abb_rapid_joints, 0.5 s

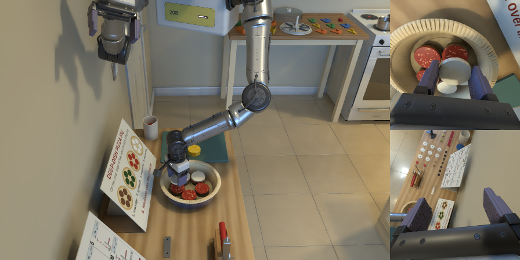R joints 64 -11 -21 95 16 -110 -18, 609 22 727, 64 31 -70, 69 -63 35, 94. L joints 37 20 -81 72 43 -66 28, 430 97 92, 0 0 -100, -50 -87 0, 54. Torso joints 748. Base. Camera 1296 525 1044, -74 -30 -60, -39 92 1
T_ROB_R: MoveAbsJ [63.5,-11.1,-21.5,94.7,15.8,-110.3,-17.9], vmax, fine, tool0;
T_ROB_R: g_MoveTo 94.0;
T_ROB_L: MoveAbsJ [36.5,19.7,-81.0,71.9,43.5,-66.3,28.2], vmax, fine, tool0;
T_ROB_L: g_MoveTo 54.3;
Set_torso [747.5];
Set_base [0.0,0.0,0.0];

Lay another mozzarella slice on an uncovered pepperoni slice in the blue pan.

T_ROB_L: MoveAbsJ [35.2,17.1,-81.0,65.2,43.4,-62.5,25.7], vmax, fine, tool0;
T_ROB_L: g_MoveTo 52.7;
Set_base [0.0,-0.1,0.0];
